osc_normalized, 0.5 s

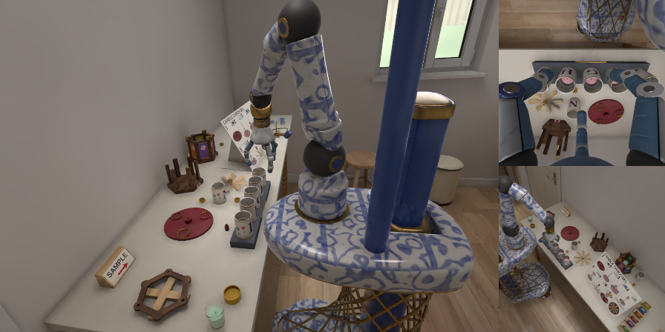R 261 -208 1027, 1 0 -100, 51 86 0, 94, tips 0 -55 147, 48 28 147, -48 28 146. Base. Camera 108 697 1491, 20 -87 -46, -98 -18 -8

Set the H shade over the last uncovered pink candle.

[-0.044, 0.044, 0.051, 0.009, 0.006, -0.001, -0.34, 0.000, 0.000, 0.000, 0.000, 0.000, 0.000, 0.000, 0.000, 0.000, 0.000, 0.000, 0.000]
